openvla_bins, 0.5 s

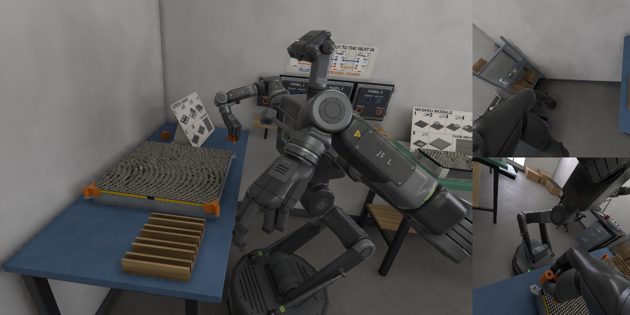R -4 -105 1365, 2 87 50, 61 38 -69, 2, tips 15 34 124, 16 56 125, 7 45 63, -10 42 57, -22 42 51. L 46 124 443, -7 90 44, 73 -26 64, 95, tips 15 8 124, 24 -101 126, 7 -101 125, -10 -40 66, -22 -39 60. Base. Camera 651, 7 -89 -44

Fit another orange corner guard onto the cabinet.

127 137 132 131 132 125 0 128 128 128 128 128 128 128 128 128 128 128 128 128 128 128 128 128 128 128 128 128 250 128 128 128 128 128 128 128 128 128 128 128 128 128 128 128 128 128 128
